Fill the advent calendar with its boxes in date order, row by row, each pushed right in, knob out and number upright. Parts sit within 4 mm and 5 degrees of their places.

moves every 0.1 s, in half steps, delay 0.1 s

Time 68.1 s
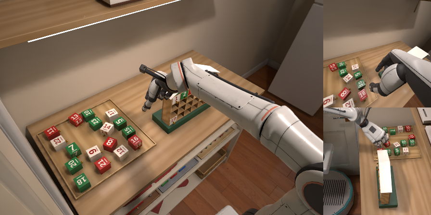C545 R489658409464593494498506600029t522530677i522601678m508561605r486557594l469555585e573582297

R410600553513438482500
R428604563515442484500
R441606566515444486500
R455596556516448489500
R469578544513458492500
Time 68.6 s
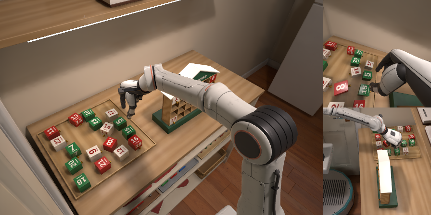C545 R470685423488599490445502583028t522531677i522601678m508561605r486557594l469555585e554591325

R484550525510472497500
R494530511506484499500
R499510502503494502500
hold
hold
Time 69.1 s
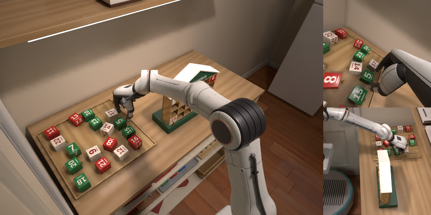C545 R467695428494600494429500571028t522531677i522601678m508561605r486557594l469555585e551595331

R498510499500500500500
R494520495500498500500
R495528494
R498530496500498500500
R501528498
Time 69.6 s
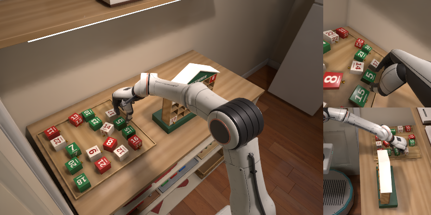C545 R466700427494600494429500570028t522531677i522601678m508561605r486557594l469555585e549596332

R501522498
R503512500502500501500
hold
hold
R501496498
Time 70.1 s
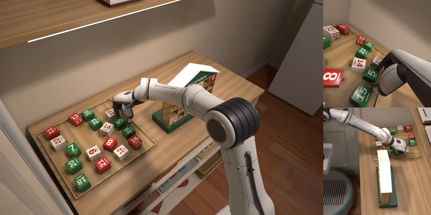C545 R466704428494600494428500570028t522531677i522601678m508561605r486557594l469555585e549597333

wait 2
Rt500506500i500495500
hold
Rt499505500i499495500
Rt500501499i500498499
Rt501510497i501489497m500501498r500501498l501500498
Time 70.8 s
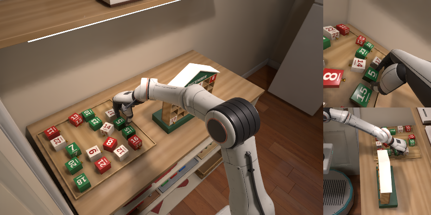C545 R466704428494600494428500570022t521536677i522598679m508561605r486557594l469555585e549597333

Rt502520495i503480495m501500495r500500496l501501496
Rt502526493i503475493r500500496
Rm500500495r500500496l501501496
R501488498m500500496r500500496l501501497
R501468498m500500496r500500496l501501497
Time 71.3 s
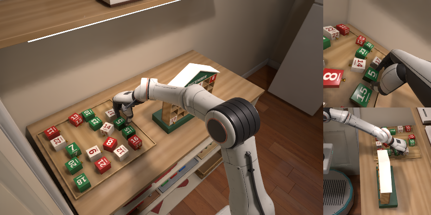C545 R466704428494600494428500570020t521537676i522596678m509562599r486557589l470557580e549596333

R498444496500498500500m500500496r500501496l500501497
R493430492502496501500m500500496r500501496l500501497
R474436478502490501500m500500496r500501496l500501497
R445456456502482501500m500501496r499501496l500501497
R420482433499476502500
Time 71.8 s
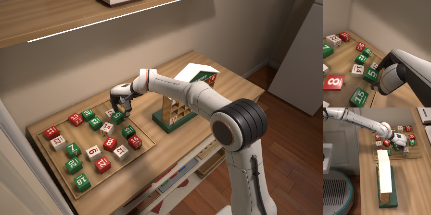C545 R461690424493600495425498566020t521537676i522596678m509562592r486558582l470559574e550594329

R403496415498472503500m500502498r499502498l500501498
R405512417497472500500
R417530428498474499500
R440546450500480500500r500502499
R469554474500488500500
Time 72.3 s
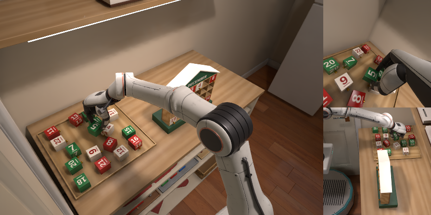C545 R437693405496600493411500546021t521537676i522596678m509564589r485560580l469560572e540598328

R490554490499494502500
R500546500499498502500
R503530502
hold
hold
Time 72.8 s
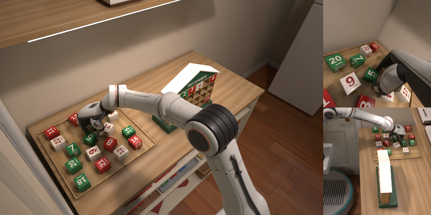C545 R434705403497600492409500542021t521537676i522596677m509564589r486561579l469560572e537601331

R503500500
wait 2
Rt502519495i502482495
Rt501506499i501494499
Rt500499500i500501500
Rt500499500i500501500
Rt500498500i500502500
Rt500498500i500502500
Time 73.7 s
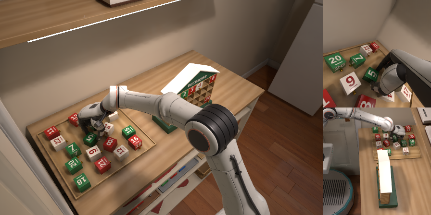C545 R434705403496600492409500542024t521535676i521598678m509564589r486561579l469560572e537601331

Rt500497500i500503500
Rt500497500m500499502r500499501l500499501
Rt500497500i500502500m500499507r500498506l501498505
Rm500499508r500498505l500498504
R503498500499500502500i500501500m500500509r500498509l501498507
R503498502488500506500m500500508r500500506l500500505
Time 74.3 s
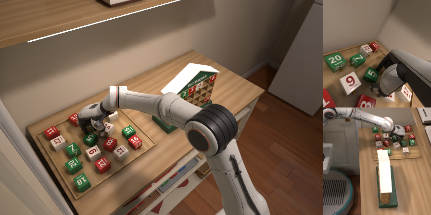C545 R434705403496600492409500542030t521531676i521602678m509563597r486559585l469558576e537601331

R505498506476498509500m500499507r500501505l500501504
R507500510460498517500m500500503r500500503l500500502
R508500513450500523500m500500502r500498503l501499502
R508500513457500520500r500499502
R504498508471500516500r500499502l501499501
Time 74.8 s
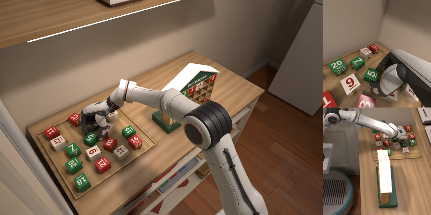C545 R435705404484592463409500541030t521531676i522603678m509562605r486557593l469557583e537609343

R503498502484500508500r500500501l501499501
R503498500l500499501
hold
Rl500500501
Rt500502500i500498500
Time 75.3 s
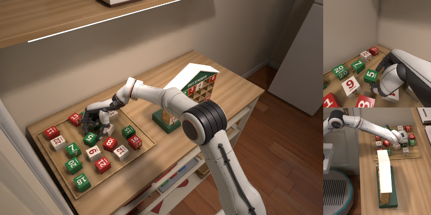C545 R435704404479586454409500541030t521531676i522603678m509562605r486557594l469556584e537612346

Rt500504500i500496500
hold
Rt500503500i500496500
Rt500503500i500496500
Ri500496500
hold
Rt501512497i501488497m500500497r500500497l501500497
Rt502522495i503478494m500499495r500500496l501501496
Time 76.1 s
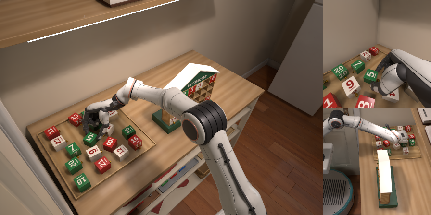C545 R435704404479587454409500541022t521536676i522597678m509562604r486557593l470556584e537612346

Rt502524494i503476493r500500496
R503494500t502525493i503475493m500500495r500500496l501501496
R501480498m500500495r500500496
R504460498m500500496r500500496l501501497
R510440497501506498500m500500496r500501496l500501497
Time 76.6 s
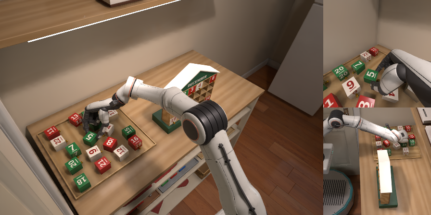C545 R435701404479586454409500541020t521537676i521596678m510561596r486557586l470557578e537610345

R522428494500514493500m500500496r500501496l500501497
R552424487500524487500m500500496r499501496l500501497
R584428481499530482500m500501496r499501497l500501497
R611430475498532479500
R618438473498532479500m500502498r500502498
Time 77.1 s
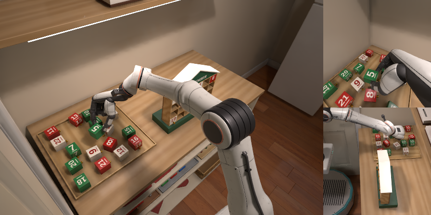C545 R451682400479589459421510561020t521537676i521596678m510562590r486558581l469559573e551594329

R623442472499532482500
R626444472499532482500
R629448471499534482500r499502499
R626452472500534483500
R630456473502536484500
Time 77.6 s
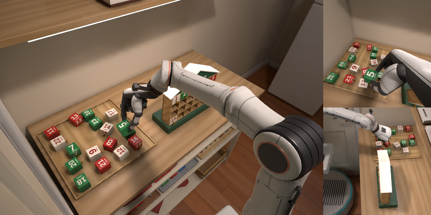C545 R484668393478591465448519583021t521537676i521596678m510564589r485561580l469559572e570582302

R635458476502538484500
R632464484502542487500
R632470497504544488500
R631476515507548488500
R628480536507550488500
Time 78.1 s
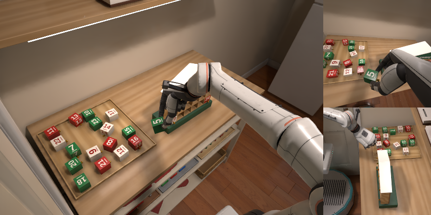C545 R519659391474594480488518598021t521537676i521596678m510564589r485561580l469559572e582583276

R621486555510550490500
R613492572510548493500
R605496581511546496500t501524494
R604496588512548497500
R600500590516548499500
